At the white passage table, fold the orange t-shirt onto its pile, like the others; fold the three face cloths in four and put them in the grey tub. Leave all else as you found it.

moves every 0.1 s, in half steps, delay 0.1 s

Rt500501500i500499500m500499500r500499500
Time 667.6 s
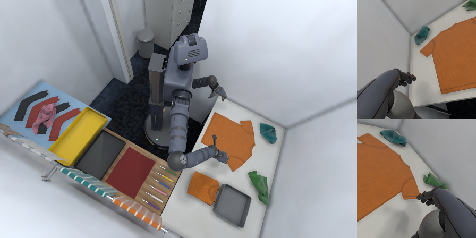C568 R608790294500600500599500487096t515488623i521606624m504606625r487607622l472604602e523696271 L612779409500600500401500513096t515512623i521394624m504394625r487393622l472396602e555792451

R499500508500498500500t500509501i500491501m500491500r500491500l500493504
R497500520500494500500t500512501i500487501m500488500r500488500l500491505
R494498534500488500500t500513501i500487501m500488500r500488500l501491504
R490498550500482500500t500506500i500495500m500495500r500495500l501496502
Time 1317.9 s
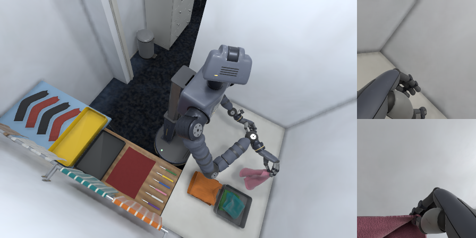C568 R659723261504540408582446480000t512544624i522550626m502553627r488547622l473549609e575734264 L677780337522517404403501478034t515478624i521430625m504428625r487430621l472427609e590751433

R500500506499470502500 L495500490m500502500
R501500509502468501500 L495500490
R501498509502468501500 L495498490t500501500
R500498506499468502500 L495498490500502500500
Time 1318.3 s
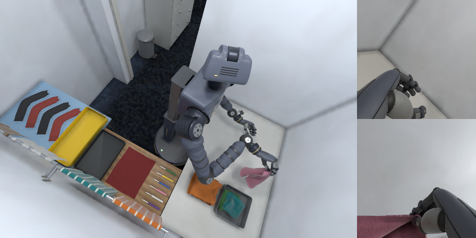C568 R660723263525540412585447499000t512544624i522549625m502553627r488547622l473549609e567733257 L676780335521517404402501479030t515476625i521431625m504431625r487430621l472428609e590752431

R500500506499468502500e461480460 L495500490
R500500506501468503500 L495500492
R500498506502468501500 L495500490
R500500506500468500500 L493500489500502500500
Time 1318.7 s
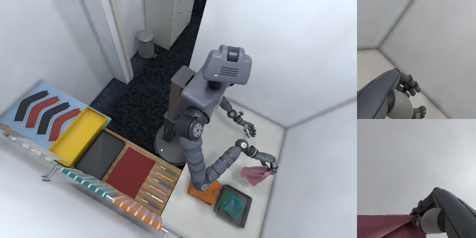C568 R661723265544541420583448520000t512544624i522549625m502553627r488547622l473549609e559729248 L674780332520517404402500480030t515476624i521431625m504431625r487430621l472428609e589752430

R500500506499468502500 L493500489
R502500507501468503500 L495498490
R502500505502468501500 L494498487
R502498505502468501500e467464469 L494500487500504500500
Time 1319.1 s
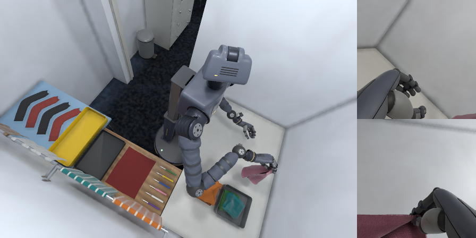C568 R662723267562541433576449539000t512544624i522549625m502553627r488547622l473549609e550724241 L673779330519517403402500480030t515476624i521431625m504431625r487430621l472428609e588753428

R500498504501468503500 L495500490500506500500
R502500505499468502500 L497500490500508500500
R504500506500468500500 L496500488500508500500
R502500505501468503500 L496498488500508500500
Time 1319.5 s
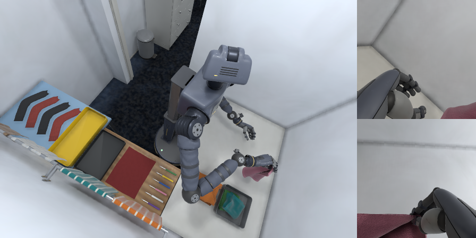C568 R663723268576542450565450556000t512544624i522549625m502553627r488547622l473549609e543717235 L672779327515517403401501485030t515476624i521431625m504431625r487430621l472428609e591753428

R502498505501468503500 L497496486500510500500
R502498505502468501500 L499496487500510500500
R502500505501468503500 L499496487500510500500
R504500506499468502500 L499494485500510500500
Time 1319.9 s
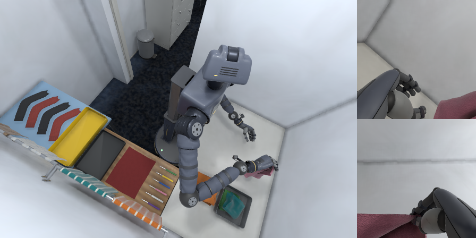C568 R664723270585543470551450570000t512544624i522549625m502552627r488547622l473549609e540711232 L671779324508517402400501492030t515476624i521431625m504431625r487430621l472428609e596753430

R505500504500468500500 L499496485500510500500
R504500506501468503500 L499494485500510500500
R504500506501468503500 L499494485500510500500
R505498504499468502500 L500492483500510500500
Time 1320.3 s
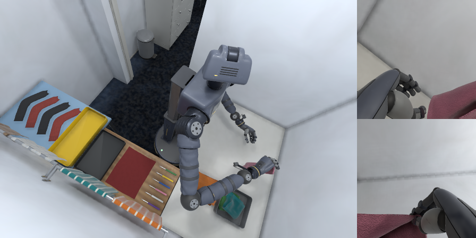C568 R665723272589545491533450580000t512544624i522548625m502552627r488547622l473549609e540705229 L671777320500517401400501500030t515476624i521431625m504431625r487430621l472428609e602752431

R504500506499468502500 L502494484500508500500
R504500506501470503500 L501494485500508500500
R503500503502474501500 L498496489500508500500
R503498503500482500500 L499496491500506500500
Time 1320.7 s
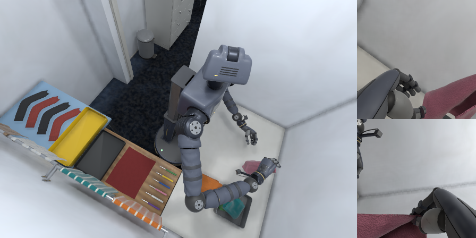C568 R666723274588546511515450585000t512544624i522548625m502552627r488547622l473549609e545701228 L671776317494517402400501506030t515476624i521431625m504431625r487430621l472428609e609751431

R503498503499488502500 L500496494
R499500502499492502500 L499498497500502500500
R498500499
R500500500
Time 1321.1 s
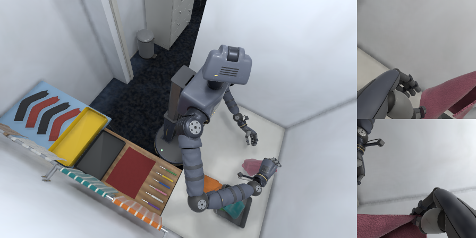C568 R666723275587546519508450586000t512544624i522548625m502552627r488547622l473549609e548700228 L670776316491517402400500509030t515476624i521431625m504431625r487430621l472428609e612751432

hold
hold
hold
hold
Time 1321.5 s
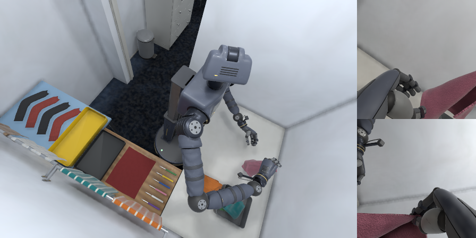C568 R666723275587546519508450586000t512544624i522548625m502552627r488547622l473549609e548700228 L670776316491517402400500509030t515476624i521431625m504431625r487430621l472428609e612750432

hold
hold
hold
hold
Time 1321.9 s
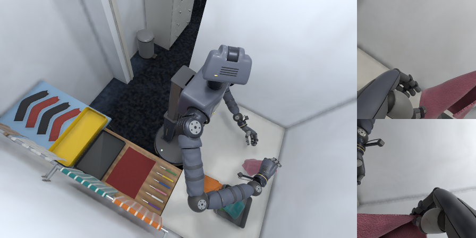C568 R666723275587546519508450586000t512544624i522548625m502552627r488547622l473549609e548700228 L670776316491517402400500509030t515476624i521431625m504431625r487430621l472428609e612750432

hold
hold
hold
hold
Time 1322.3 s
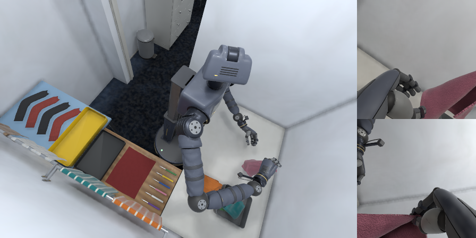C568 R666723275587546519508450586000t512544624i522548625m502552627r488547622l473549609e548700228 L670776316491517402400500509030t515476624i521431625m504431625r487430621l472428609e612750432

hold
hold
hold
hold
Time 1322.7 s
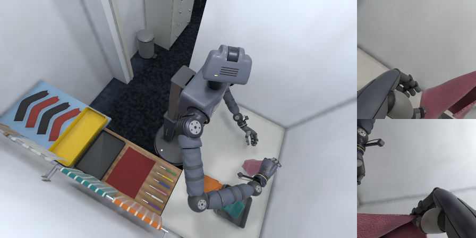C568 R666723275587546519508450586000t512544624i522548625m502552627r488547622l473549609e548700228 L670776316491517402400500509030t515476624i521431625m504431625r487430621l472428609e612750432

hold
hold
L498498495t500499500i500501500r500503500l500503500
L494496487t501491498i500505499m500502499
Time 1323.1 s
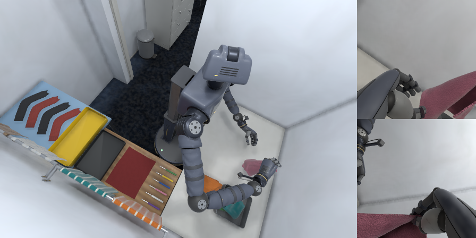C568 R666723275587546519508450586000t512544624i522548625m502552627r488547622l473549609e548700228 L670776316491517402400500509030t515476624i521431625m504431625r487430621l472428609e612750432

L489494479t500497500i500503500m500503500
L484490473t501492498i500504499
L482490468t500502501i500499501
L481490465497500501500i500499500
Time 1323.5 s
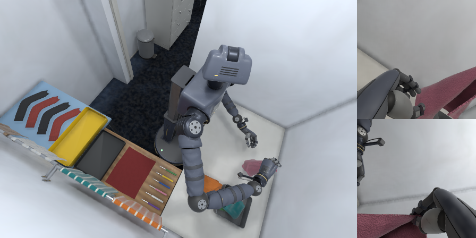C568 R666723275587546519508450586000t512544624i522548625m502552627r488547622l473549609e548700228 L668774311491517402400501509019t516469623i521435625m504433625r487433621l472431609e606753427

L480488463t499504501
L480488463
L480488463
L480490463498500499500
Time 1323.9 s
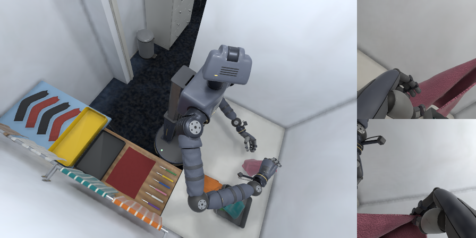C568 R666723275587546519508450586000t512544624i522548625m502552627r488547622l473549609e548700228 L663772302491516402400500509024t515473624i521434625m504434625r487433621l472431609e597757416

L480490463
L480488463
L482490468498500499500
L483492470
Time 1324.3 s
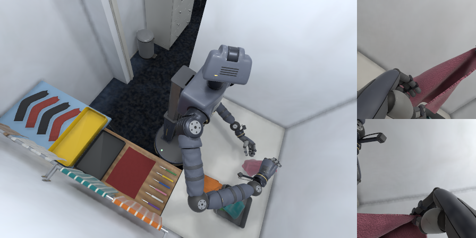C568 R666723275587546519508450586000t512544624i522548625m502552627r488547622l473549609e548700228 L659769294491515401400500509024t515473624i521434625m504434625r487433621l472431609e590758406

L487492478
L492494486
L496498494
L499500497499500502500
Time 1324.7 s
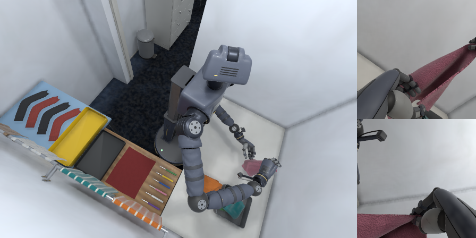C568 R666723275587546519508450586000t512544624i522548625m502552627r488547622l473549609e548700228 L656768290491514401400501509024t515473624i521434625m504434625r487433621l472431609e587758401

hold
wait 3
L501500498
L502500494
L502500490e510502497
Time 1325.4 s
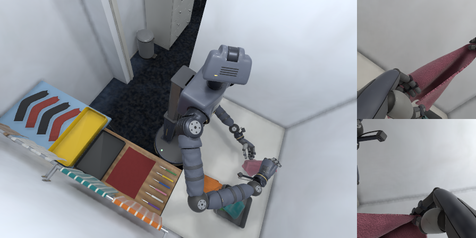C568 R666723275587546519508450586000t512544624i522548625m502552627r488547622l473549609e548700228 L657768289491514401400500509024t515473624i521434625m504434625r487433621l472431609e587758401

L500502487
L501502485
L500502483
L499504480
